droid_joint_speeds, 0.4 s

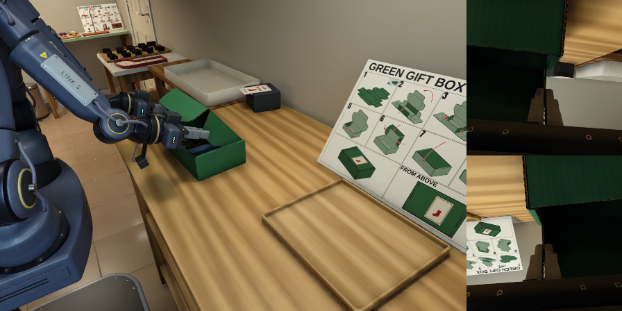R joints -75 53 -65 137 2 -42 30, 492 -108 131, 93 5 -38, -5 100 1, 2. L joints -67 41 -44 137 35 -45 -4, 479 104 130, 93 6 -37, -7 100 -1, 2. Torso joints 439. Base. Camera 233 -760 478, 40 76 -52, 87 -50 -6

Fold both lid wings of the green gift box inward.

[0.01, 0.01, 0.00, 0.00, 0.00, -0.02, -0.01, 0.87, -0.01, 0.00, 0.00, 0.00, 0.01, 0.00, 0.00, 1.00, 0.000, 0.000, 0.000, 0.000]
